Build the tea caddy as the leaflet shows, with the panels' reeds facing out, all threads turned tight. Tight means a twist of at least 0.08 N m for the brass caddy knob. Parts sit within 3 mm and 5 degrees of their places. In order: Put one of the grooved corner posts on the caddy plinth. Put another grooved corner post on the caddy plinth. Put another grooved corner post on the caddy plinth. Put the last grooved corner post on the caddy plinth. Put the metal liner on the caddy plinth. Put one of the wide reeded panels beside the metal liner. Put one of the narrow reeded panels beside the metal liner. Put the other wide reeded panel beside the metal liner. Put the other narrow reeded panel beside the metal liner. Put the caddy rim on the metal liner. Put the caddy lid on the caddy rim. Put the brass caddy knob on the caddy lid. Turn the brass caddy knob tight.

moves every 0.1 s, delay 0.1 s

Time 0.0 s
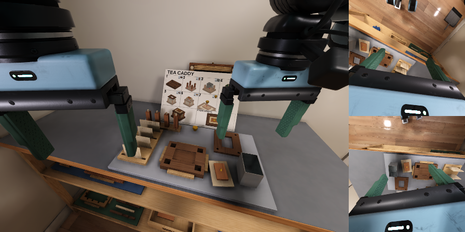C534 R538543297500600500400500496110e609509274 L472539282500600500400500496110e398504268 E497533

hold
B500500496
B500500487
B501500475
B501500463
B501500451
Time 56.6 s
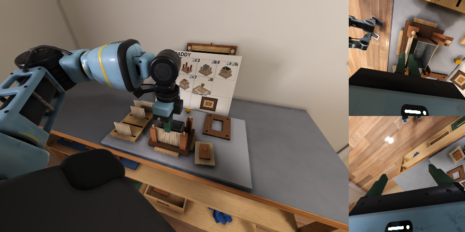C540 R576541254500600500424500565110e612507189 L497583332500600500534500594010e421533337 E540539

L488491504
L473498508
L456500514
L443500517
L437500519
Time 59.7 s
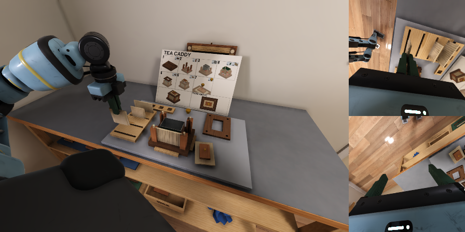C540 R576541254500600500424500565110e612507189 L452572347500600500528500596005e386544318 E540539

L544466494500470500500e536474528
L556479493500462500500e540472528
L560492492500459500500e545475526
L562499491499457500500e548473522
L564501491500455499500e550473518
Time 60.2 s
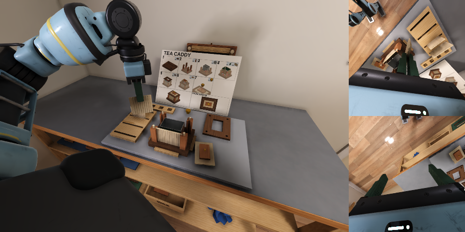C540 R576541254500600500424500565110e612507189 L481563343499600500460500592005e409529332 E540539

L564500491501455499500e552474514
L563501491500456499500e554477510
L557502492500460499500
L541509495500471499500
L525516497500482499500
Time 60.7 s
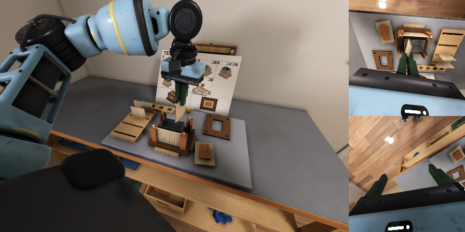C540 R576541254500600500424500565110e612507189 L511564338499600500409499541005e435519337 E540539

L511519499500492499500
L502516500
L499510501
hold
L500500500
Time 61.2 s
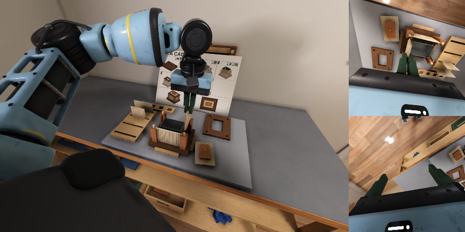C540 R576541254500600500424500565110e612507189 L514571338499600500406500534005e438521338 E540539

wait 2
L500501500
L500502500
L500504500
L500505500
L500506500
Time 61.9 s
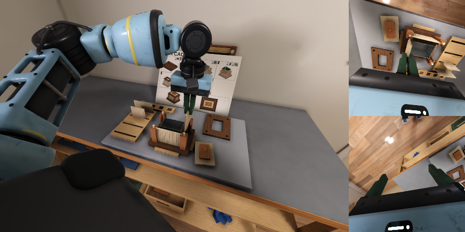C540 R576541254500600500424500565110e612507189 L514572338500600500406500534005e438522338 E540539

L499506500
L499506500
L500505500
L501505500
L500505500
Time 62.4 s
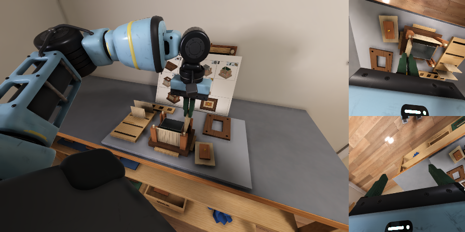C540 R576541254500600500424500565110e612507189 L514575338500600500406500534005e438523338 E540539

L500504500
hold
hold
hold
L500506500
L500514500
